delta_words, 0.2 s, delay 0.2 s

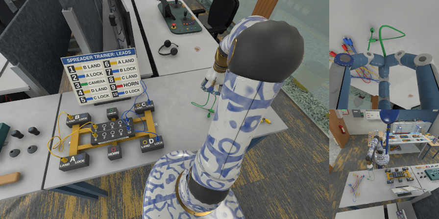R 222 542 495, -1 100 7, -54 -7 84, 0, tips 0 -8 133, 6 4 133, -7 4 133. Base. Camera 1584, 0 81 58, 100 0 0

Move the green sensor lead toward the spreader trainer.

R left 81 down 50 near 19 tipnear 1 ccw 14 tipright 1t500510492i487492488m513493488 B500500500
